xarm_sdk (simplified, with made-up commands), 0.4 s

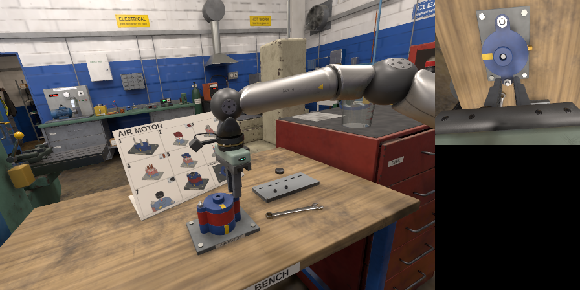R 537 -359 104, 0 0 -100, 24 -97 0, 21. Base. Camera 623 102 377, -11 -95 -29, -98 15 -11
arm.set_servo_cartesian([536.7, -358.5, 103.7, 179.8, 0.0, 13.7])
arm.set_gripper_position(162)
base.move(0.0, 0.0, 0.0)

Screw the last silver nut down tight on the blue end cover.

arm.set_servo_cartesian([537.1, -357.9, 103.9, 180.0, 0.2, 60.4])
